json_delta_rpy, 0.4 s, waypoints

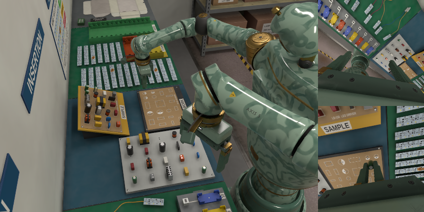R 488 -490 79, 0 0 -100, 6 -100 0, 15. L 437 165 359, 0 0 -100, 50 -87 0, 110. Base. Camera 627 589 931, -14 -72 -68, -98 20 -1

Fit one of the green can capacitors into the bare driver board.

{"right": {"position": {"x": 1.1, "y": -22.9, "z": -32.1}, "rotation": {"roll": -0.4, "pitch": -0.5, "yaw": -3.6}, "grip": 0.00}, "left": {"position": {"x": 0.0, "y": 0.1, "z": -0.1}}, "base": {"forward": -0.1, "left": 0.1, "turn_left": 0.0}}
